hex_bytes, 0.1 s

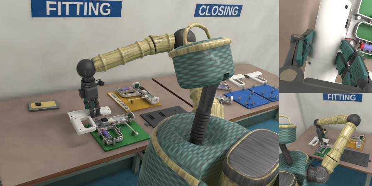R -146 702 1180, 15 98 10, 49 1 -87, 58. Camera 791, 5 44 90, 99 -12 0

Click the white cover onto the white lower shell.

9128418308087FD7D57D0
